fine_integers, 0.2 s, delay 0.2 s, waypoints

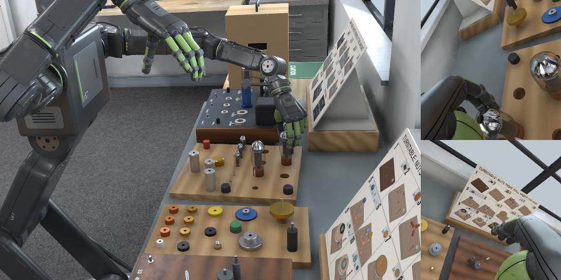R 422 -338 452, -1 0 -100, 97 -26 -1, 96, tips 15 -12 123, 21 106 124, 4 106 125, -13 107 122, -28 104 102. L 639 83 96, 0 0 -100, -49 87 0, 35, tips 15 -20 124, 24 -70 125, 6 -69 125, -10 -40 65, -21 -40 58. Base. Camera 650 -1253 735, -16 89 -42, 99 14 -7
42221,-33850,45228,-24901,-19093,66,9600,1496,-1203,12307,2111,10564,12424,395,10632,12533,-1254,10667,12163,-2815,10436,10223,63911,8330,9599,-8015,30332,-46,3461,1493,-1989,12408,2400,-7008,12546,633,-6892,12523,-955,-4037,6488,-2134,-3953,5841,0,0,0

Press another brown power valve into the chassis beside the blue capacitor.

42222,-33801,45242,-24911,-19101,69,9600,1492,-1200,12307,2112,10562,12425,393,10631,12533,-1256,10666,12164,-2816,10434,10224,63851,8529,11981,-8138,30359,-54,1961,1705,-4152,11915,2209,-5720,12257,583,-5944,12224,-949,-4017,6082,-2055,-4006,5439,28,-10,5
